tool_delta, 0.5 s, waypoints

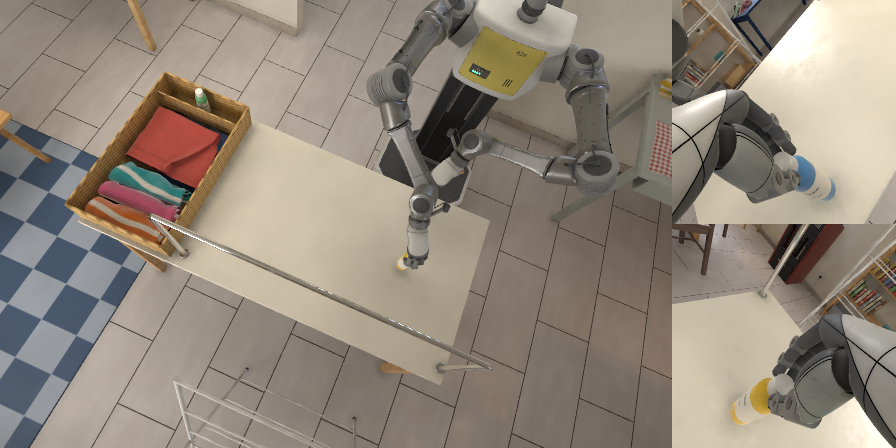R 386 1253 363, 0 100 0, 3 0 -100, 20, tips 16 35 134, 25 70 135, 7 72 136, -11 67 131. L 462 1253 619, 0 100 0, 74 0 67, 19, tips 16 -34 134, 25 -67 135, 7 -72 136, -11 -64 132. Base. Camera 2218, 10 93 34, 99 -10 0

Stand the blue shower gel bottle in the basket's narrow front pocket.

R482470457500500508485t499516495i499490497m500494498r500501500 L464505456500500494485t500489496i499506498m500507498r500499500 B500500500
